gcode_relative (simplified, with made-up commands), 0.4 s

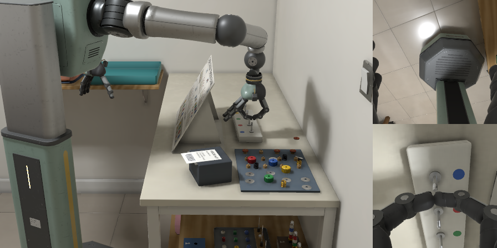R 417 -573 81, 0 0 -100, -43 90 0, 0, tips 0 -10 130, 23 102 130, 0 6 131, -23 102 130. L 454 171 75, 0 0 -100, 0 -100 0, 126, tips 0 76 145, 23 -74 147, 0 -74 147, -23 -74 147. Base. Camera -1171 -1075 721, 83 41 -37, 44 -90 -1

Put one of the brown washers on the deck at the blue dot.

T1 G91 G1 X6.9 Y-15.1 Z11.0 A0.1 B0.0 C-6.0 S23.8
T1 M100 (thumb) 0.0 -13.7 -0.3
T1 M100 (middle) 0.0 15.4 -0.6
